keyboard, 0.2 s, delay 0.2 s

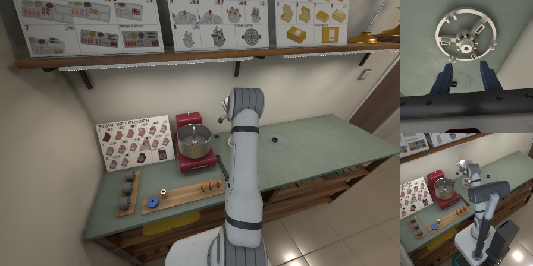R 251 561 743, 37 91 16, -41 1 91, 45. Base. Camera 731, 0 63 78, 100 0 0

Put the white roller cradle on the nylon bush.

> d13 f27 w5 q5
